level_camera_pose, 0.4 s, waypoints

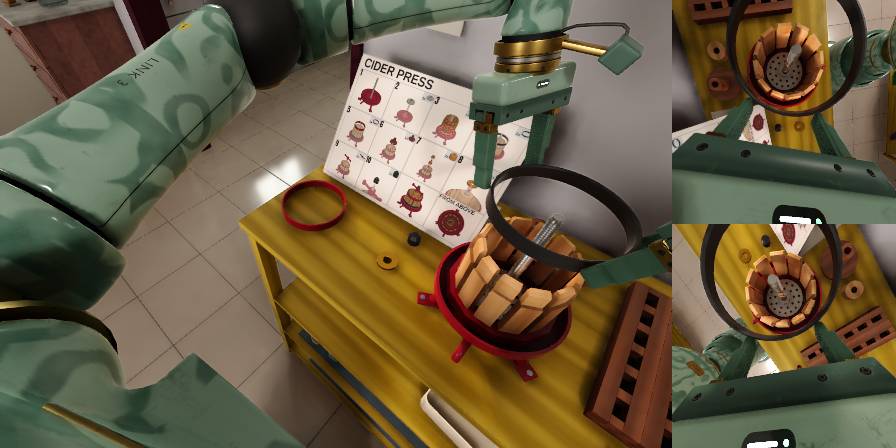R 300 269 187, -16 95 28, 90 2 43, 81. L 230 267 332, 13 95 -29, -90 -1 -44, 81. Base. Camera 1331, 0 75 66, 100 0 0
R575567297484595528590502543081 L557567333513595471410499456081 B500500500

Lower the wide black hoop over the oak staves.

R575579298484594531590501544080 L559579330515594469410500456080
